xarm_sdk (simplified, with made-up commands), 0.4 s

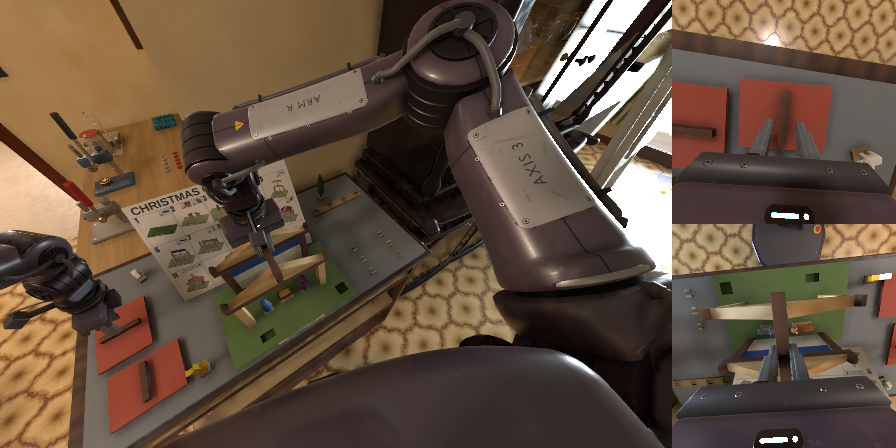R 452 50 235, -1 0 -100, -26 96 0, 15. L 457 469 73, -7 20 -98, 95 32 -1, 32. Base. Head -18 50. Camera 129 -20 676, 60 -19 -77, -30 -95 0
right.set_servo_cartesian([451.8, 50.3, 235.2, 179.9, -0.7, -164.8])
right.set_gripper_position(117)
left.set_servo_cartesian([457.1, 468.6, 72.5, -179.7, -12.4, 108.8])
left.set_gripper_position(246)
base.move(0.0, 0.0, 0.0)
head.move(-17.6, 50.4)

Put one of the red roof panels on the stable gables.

right.set_servo_cartesian([451.0, 50.8, 227.5, 180.2, -0.7, -164.8])
right.set_gripper_position(0)
left.set_servo_cartesian([457.3, 468.2, 72.6, -179.7, -12.4, 108.8])
